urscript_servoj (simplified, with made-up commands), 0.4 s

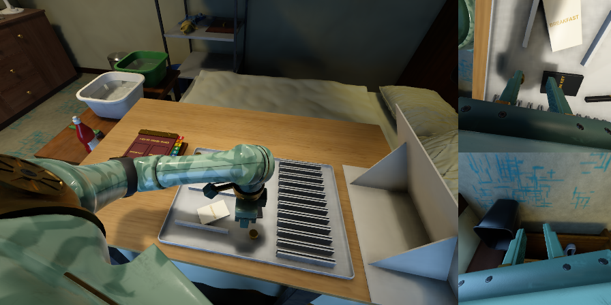R joints -21 18 -14 47 128 27 -72, 23 -442 456, 10 -41 -91, 79 59 -18, 30. L joints 36 38 -48 122 100 -137 54, 369 188 843, 1 1 -100, 84 54 1, 40. Torso joints 324. Base. Head 39 46. Camera 134 50 1361, 54 44 -72, 63 -78 0
right: servoj([-0.3696, 0.3174, -0.2479, 0.8127, 2.2404, 0.4788, -1.2608])
right: rq_move(186)
left: servoj([0.6263, 0.6705, -0.8411, 2.1366, 1.7385, -2.3843, 0.9438])
left: rq_move(161)
set_torso([0.324])
set_base([0.000, 0.000, 0.0000])
set_head([0.6811, 0.8018])

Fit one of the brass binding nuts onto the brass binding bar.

right: servoj([-0.3738, 0.3196, -0.2488, 0.8211, 2.2451, 0.4830, -1.2659])
left: servoj([0.6662, 0.5819, -0.9203, 2.1217, 1.7363, -2.4164, 1.0580])
set_torso([0.323])
set_head([0.6793, 0.8027])
